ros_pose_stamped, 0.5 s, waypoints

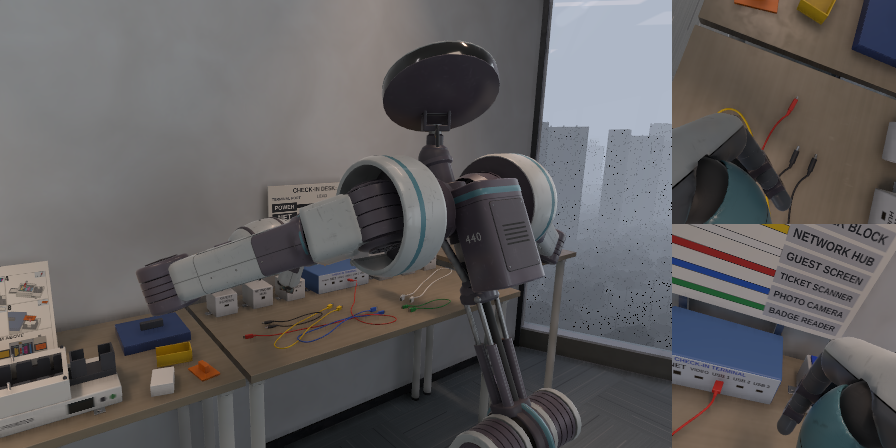R 720 -413 980, 7 19 -98, 97 -26 2, 9, tips 22 37 153, 23 79 155, 9 54 93. L 646 92 981, 76 -41 -50, 25 -52 81, 9, tips 21 -38 153, 24 -79 155, 8 -54 93. Base. Camera -573 737 1425, 81 -55 -18, -56 -83 0
right_pose: {position: {x: 0.7201, y: -0.4132, z: 0.9796}, orientation: {x: -0.788, y: -0.607, z: -0.087, w: 0.053}}
right_gripper: {position: 0.0090}
right_thumb: {thumb_x: 0.0218, thumb_y: 0.0370, thumb_z: 0.1527}
right_index: {index_x: 0.0233, index_y: 0.0788, index_z: 0.1552}
right_middle: {middle_x: 0.0087, middle_y: 0.0540, middle_z: 0.0926}
left_pose: {position: {x: 0.6457, y: 0.0923, z: 0.9812}, orientation: {x: 0.809, y: 0.308, z: 0.328, w: 0.378}}
left_gripper: {position: 0.0087}
left_thumb: {thumb_x: 0.0211, thumb_y: -0.0375, thumb_z: 0.1533}
left_index: {index_x: 0.0236, index_y: -0.0787, index_z: 0.1549}
left_middle: {middle_x: 0.0085, middle_y: -0.0545, middle_z: 0.0927}
base: {forward: 0.0000, left: 0.0000, turn_left: 0.000}

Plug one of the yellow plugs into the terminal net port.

right_pose: {position: {x: 0.6837, y: -0.4344, z: 1.0093}, orientation: {x: -0.564, y: -0.818, z: -0.107, w: -0.047}}
right_thumb: {thumb_x: 0.0218, thumb_y: 0.0371, thumb_z: 0.1528}
right_index: {index_x: 0.0234, index_y: 0.0793, index_z: 0.1548}
right_middle: {middle_x: 0.0087, middle_y: 0.0541, middle_z: 0.0920}
left_pose: {position: {x: 0.6545, y: 0.0292, z: 0.9617}, orientation: {x: 0.863, y: 0.000, z: 0.373, w: 0.342}}
left_gripper: {position: 0.0089}
left_thumb: {thumb_x: 0.0218, thumb_y: -0.0370, thumb_z: 0.1537}
left_index: {index_x: 0.0237, index_y: -0.0785, index_z: 0.1553}
left_middle: {middle_x: 0.0084, middle_y: -0.0545, middle_z: 0.0926}
base: {forward: 0.0001, left: 0.0000, turn_left: 0.000}
